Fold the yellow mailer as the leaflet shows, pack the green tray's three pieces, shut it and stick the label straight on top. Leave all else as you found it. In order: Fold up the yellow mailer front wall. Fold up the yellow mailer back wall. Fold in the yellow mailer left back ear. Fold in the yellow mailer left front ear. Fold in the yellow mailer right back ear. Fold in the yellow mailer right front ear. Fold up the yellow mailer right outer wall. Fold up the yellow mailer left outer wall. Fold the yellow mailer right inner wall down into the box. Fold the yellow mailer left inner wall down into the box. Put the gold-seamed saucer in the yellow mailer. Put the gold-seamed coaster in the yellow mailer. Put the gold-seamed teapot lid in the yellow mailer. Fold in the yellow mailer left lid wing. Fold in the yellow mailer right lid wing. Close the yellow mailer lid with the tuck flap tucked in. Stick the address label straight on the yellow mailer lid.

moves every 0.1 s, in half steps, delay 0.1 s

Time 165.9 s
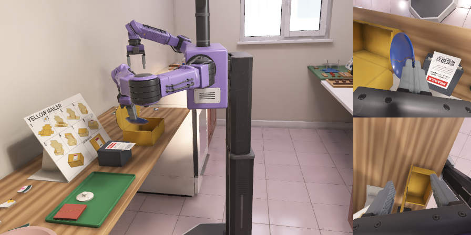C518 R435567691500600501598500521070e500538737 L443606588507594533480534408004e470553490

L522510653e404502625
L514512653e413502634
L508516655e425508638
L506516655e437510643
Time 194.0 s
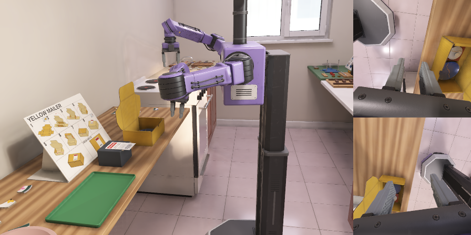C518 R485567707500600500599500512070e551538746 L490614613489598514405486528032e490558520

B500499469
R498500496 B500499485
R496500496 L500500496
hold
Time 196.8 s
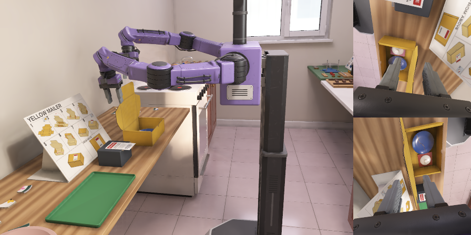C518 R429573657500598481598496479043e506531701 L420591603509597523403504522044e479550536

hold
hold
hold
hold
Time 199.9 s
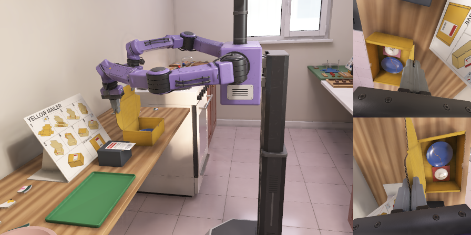C518 R430589658479598505595522478007e508531706 L419605612508597523402503520002e477557543

R514508499511500553500
R512510499511500553500
R512510499511498553500
R510512499511498553500e515498523
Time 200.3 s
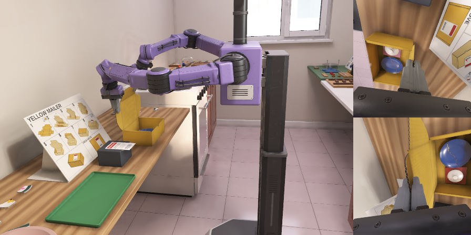C518 R432589657453588511586548480007e513529713 L419605612508597523402503520002e477557543

R510512499511500553500e509506518
R510514499511500553500
R508514500511500553500
R508514500511500553500
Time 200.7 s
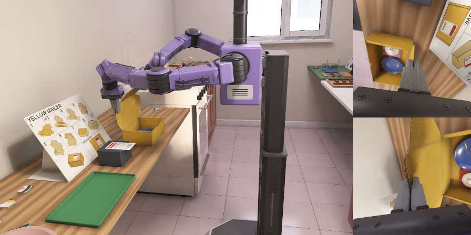C518 R434591657432571515569570484007e515529716 L419605612508597523402503520002e477557543

R506514500511500551500
R506516500511500551500
R504516500511500553500e479540487
R504516500511500553500e477552487
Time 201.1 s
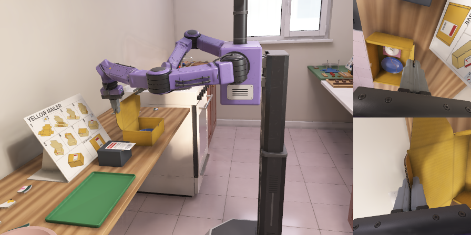C518 R435592656415550519548587489007e514531716 L419605612508597523402503520002e477557543

R504516500511500553500e475558483
R502516500511500553500
R502514500510500547510
R504506500505500522503
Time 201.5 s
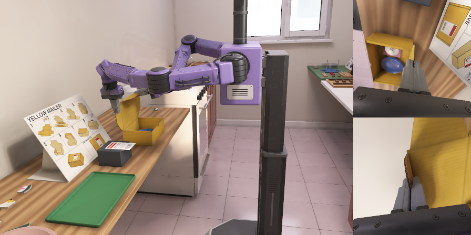C518 R436594656405524521523597495007e510539713 L419605612508597523402503520002e477557543

R506498500498498492500
R506488500494498468507
R508482498488496453512
R510478499487494449500
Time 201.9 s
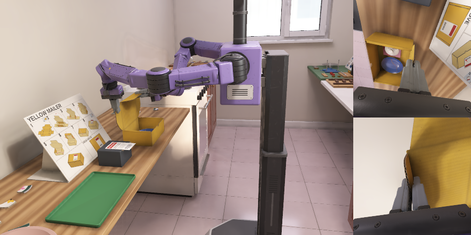C518 R436595656404519521518598496014e510540713 L419605612508597523402503520002e477557543

R510474497485494447504e538442532
R510470497485492447500e540448532
R510468497483492447505e539456528
R512462497483492447500e539460528
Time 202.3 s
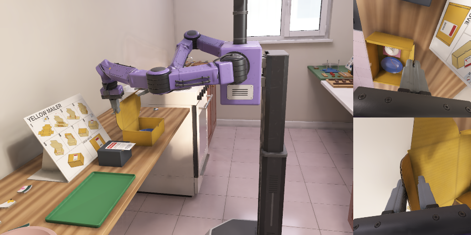C518 R438591656412545516544589490026e515531717 L419605612508597523402503520002e477557543

R512458495481490449503
R514448495479488449500
R514444497476488451503
R511448511474488451500
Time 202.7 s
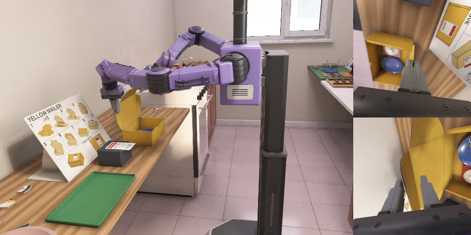C518 R439586656427568507566573485034e521525721 L419605612508597523402503520002e477557543

R507460524474490451500
R500482548476492451500e515520527
R493502566479494449504
R490516580481496447500
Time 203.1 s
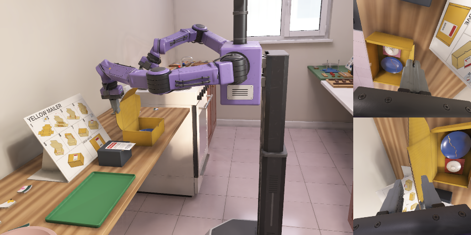C518 R441579659446584494583552481037e525524725 L419605612508597523402503520002e477557543

R488522585483496447500
R488522587483498447500
R488524587483498447503
R484536585483498449500e465538478
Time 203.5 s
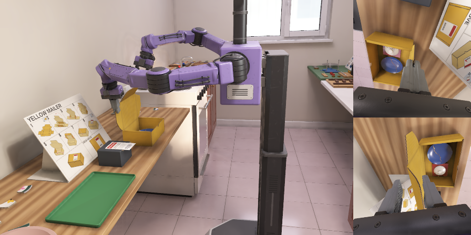C518 R439582671471594485594526479041e524528726 L419605612508597523402503520002e477556543

R482552577484498455493e455546472
R481578553490498467500
R483598527493500482489
R488606501
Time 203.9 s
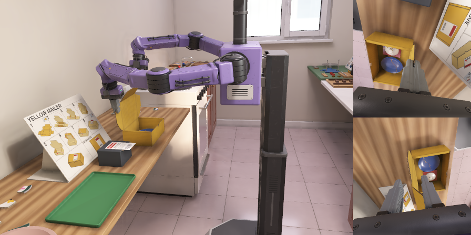C518 R436588683495597477598500478037e519534723 L419605612508597523402503520002e477557543

R493600488
R499572486
hold
hold
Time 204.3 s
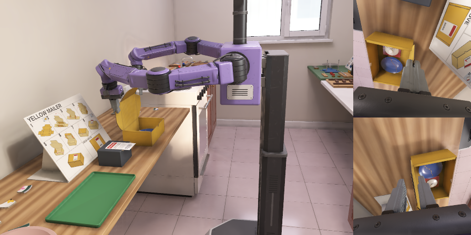C518 R435603683498597475598496478026e515540721 L419605612508597523402503520002e477556543

R500506498502500500487
hold
hold
R500500500500500500500
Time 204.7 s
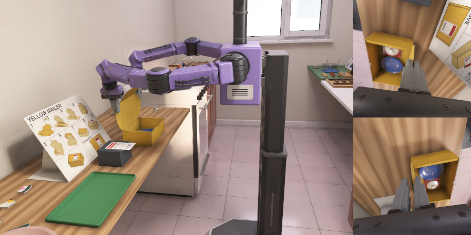C518 R435606682498597476598496478013e515541721 L419605612508597523402503520002e477557543

hold
R500498500500500500487
hold
hold
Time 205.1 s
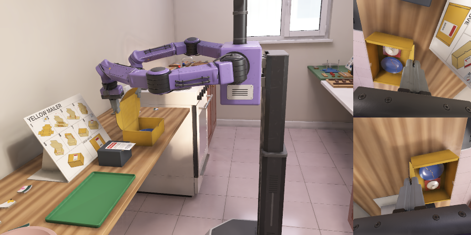C518 R434606682498597476598496478002e515541721 L419605612508597523402503520002e477557543

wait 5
R502498500
hold
hold
hold
R506498496500516500500 L506500500498484500500
R510498495500530500500e515494517 L512500503498468500500
R516498491500544500500e521488523 L516500503498454502500
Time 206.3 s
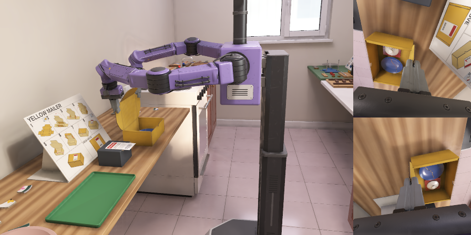C518 R435606682498597476597496477002e515541721 L419605612508597523402504519002e477556543

R517496489502550500500e523482521 L520500503498448502500
R517496487502554500500e523478519 L520500503498448500500
R517498487500556500500 L522500505498448500500
R517498485500556500500 L522500505498446500500
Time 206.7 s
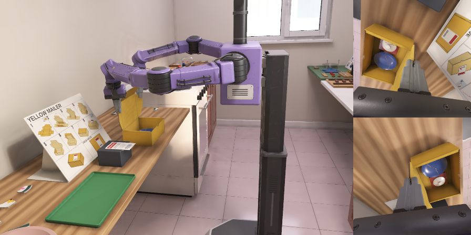C518 R437605681492597478589497455002e518539724 L421605612501597524400503495002e478555538

R517498485500556500500 L522500507498446500500e505488480
R517498485500556500500 L522500507498446500500e507490480
R517498483500554500500 L522500507498446500500e505492486
R515498483500554502500 L522500509498446502500
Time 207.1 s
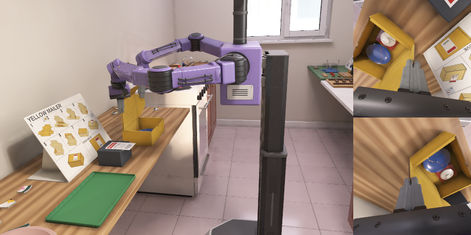C518 R439605679486597482573498432002e521535726 L424605612494597523406502467002e479554534

R515500481500554504500 L522500509500446502500
R517500481500554506500e508472496 L523502511502448506500
R519500479500554508500e510472497 L525504511504448508500
R521502477499554512500e510470495 L529504512503448510500
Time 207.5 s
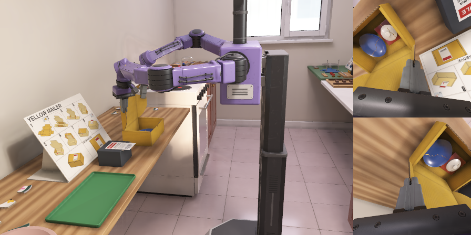C518 R442606677480597487551499414002e522530725 L427605613487597520418501443002e480552532

R521504477499552514500e508466490 L529506512505448514500
R521506477499552516500e507462486 L529508512507450514500
R521506477499552518500e503462482 L529508512509450516500
R519506475497552518500e499462476 L527508511509450514500
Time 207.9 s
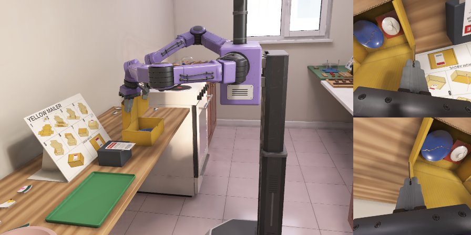C518 R445606674471595495526503403002e524525724 L431606615475595517437497423002e481550530

R519506477497552518500e495464472 L525508513509450514500
R517508477495550518500 L523510513511450515500
R517508477495550518500 L523510513513450515500
R517512477495546524500 L525514511515454519500
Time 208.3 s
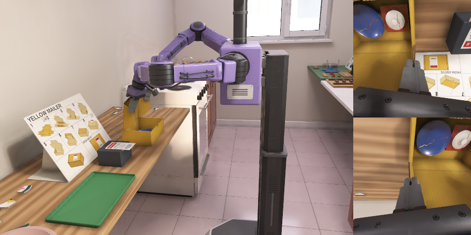C518 R447607671461592503498503400002e523519720 L435607617463592513459497409002e481548530

R521516479497542528500 L528518509515458525500e498504504
R527522481498534536500 L532524506516468533500e500514498
R531528484500526542500 L534530502516476539500e500524496
R533532488502518546500 L536534498516484545500e500532492
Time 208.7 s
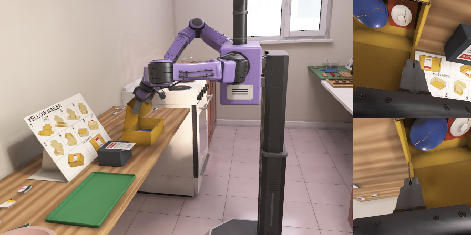C518 R450610668450586512476500403002e522515714 L439610618450586510481501402002e480548531

R535536490504510548500 L534538496516490547500
R532540492508506548500 L532542496514494549500
R530544492510504549500e447560473 L530544494511496551500
R528546491510502549500e443586479 L528546493511498551500
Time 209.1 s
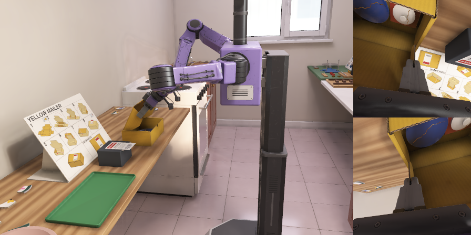C518 R455615666431570518471495404002e518517711 L444615618431571514486505401002e481553530

R524544491508502548500e452622508 L526546493512498549500
R518534493504502534500e469608518 L520534495508498536500
R512520495501502520500
hold
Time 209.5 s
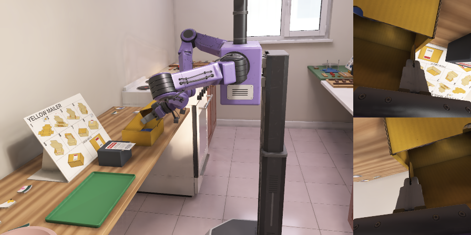C518 R459621665416550521472493404002e510532710 L448621617415550517485507401002e481561532

hold
L502502500
hold
L500500500500500500516
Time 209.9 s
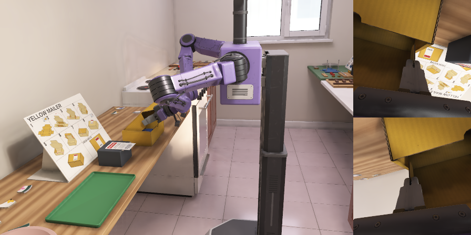C518 R459622664414547522472492404002e510536711 L449622617413547517485508401002e481563532

L498500500
L500498500
L520486493e505506490
L541476482e509506478
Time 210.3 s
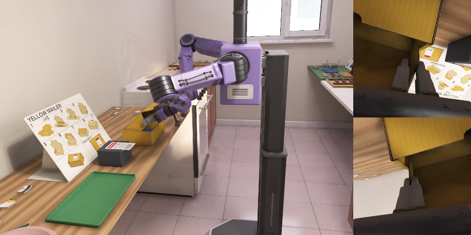C518 R459622664414547522471492404002e510536711 L449622617413547517485508401018e481563532

L538474456496500496500e519492451
L518480431493500488500
L492492425487502477500
R500502500 L477500435482502467500
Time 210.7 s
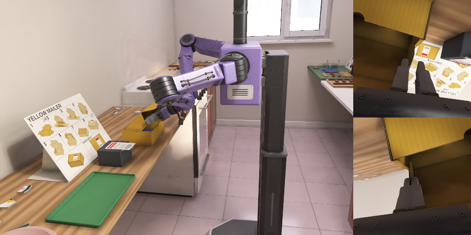C518 R459622664414547522471493404002e510536711 L453619612414549517485507401018e483562527

L472504451478506459500
L470500462476508457500
L469494472476518459500
L469484480478526463496
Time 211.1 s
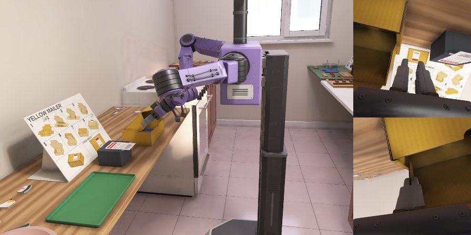C518 R459622664414547522471493404002e510536711 L450619603425565512483499401018e486553518

L469476488480536469500
L470468496483542477500
L472464503485546483500
L474464507487550485496e519480477
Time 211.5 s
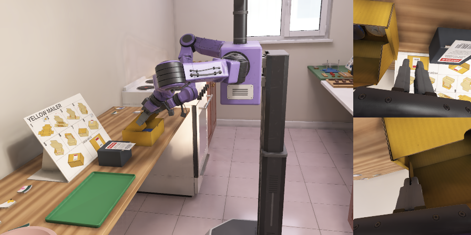C518 R459622664414547522471493404002e510536711 L445617600439578514468492406014e489546514

L473466511487552487500
L471470517489552489500
L469474522488552491500
L466482530488552493500
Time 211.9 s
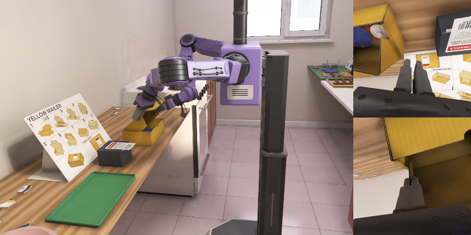C518 R459622664414547522471493404002e510536711 L441612602450584523444489418010e492543512

L466490536488552495500
L464498544488552497503
L461506552488552499503
L459514560486554501495e463512556
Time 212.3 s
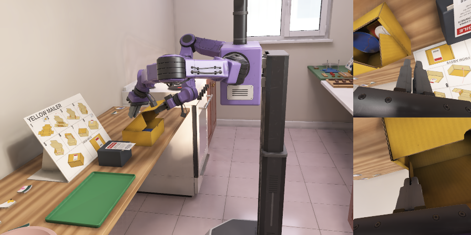C518 R459622664414547522471493404002e510536711 L436609606460587530424487436012e489542515

L459520566486554503500e461520564
L458524570486554503500
L458524570488552503500
L456524570488552501495
